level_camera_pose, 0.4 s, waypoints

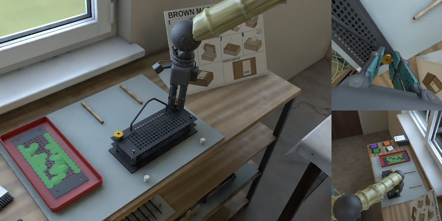R 101 707 849, 0 100 0, 15 0 99, 24. Base. Camera 798, 6 66 75, 100 -9 0
R525677462500600500515500599024 B500500500

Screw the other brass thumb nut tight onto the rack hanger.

R525677462500600500586500551000
